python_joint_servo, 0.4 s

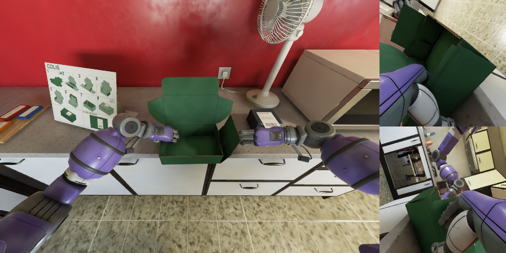R joints 34 62 -28 95 135 -59 -127, 446 -212 980, 53 51 -68, -34 86 39, 35, tips 15 22 125, 21 72 126, 4 71 125, -12 73 121. L joints 43 33 -31 103 58 -67 -63, 496 109 911, 43 4 -90, -5 100 2, 42, tips 15 -18 125, 21 -75 125, 4 -75 125, -13 -76 121. Torso joints 493. Base. Head 0 46. Camera 129 0 1387, 69 0 -72, 0 -100 0
right.servo_j([0.601, 1.077, -0.481, 1.657, 2.349, -1.036, -2.208])
right.gripper.move(0.035)
right.move_thumb(0.015, 0.022, 0.125)
right.move_index(0.021, 0.072, 0.126)
right.move_middle(0.004, 0.071, 0.125)
right.move_ring(-0.012, 0.073, 0.121)
left.servo_j([0.747, 0.572, -0.535, 1.801, 1.018, -1.171, -1.094])
left.gripper.move(0.042)
left.move_thumb(0.015, -0.018, 0.125)
left.move_index(0.021, -0.075, 0.125)
left.move_middle(0.004, -0.075, 0.125)
left.move_ring(-0.013, -0.076, 0.121)
torso.move(0.493)
base.move(0.000, 0.000, 0.000)
head.move(0.000, 0.805)

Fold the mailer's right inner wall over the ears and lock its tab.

right.servo_j([0.935, 0.940, -0.694, 1.584, 2.204, -1.068, -1.789])
right.move_thumb(0.014, 0.022, 0.124)
right.move_index(0.021, 0.071, 0.126)
right.move_middle(0.004, 0.072, 0.125)
right.move_ring(-0.012, 0.072, 0.121)
left.servo_j([0.751, 0.565, -0.553, 1.787, 0.995, -1.177, -1.095])
left.gripper.move(0.048)
left.move_thumb(0.015, -0.018, 0.124)
left.move_index(0.026, -0.089, 0.127)
left.move_ring(-0.013, -0.075, 0.122)
torso.move(0.492)
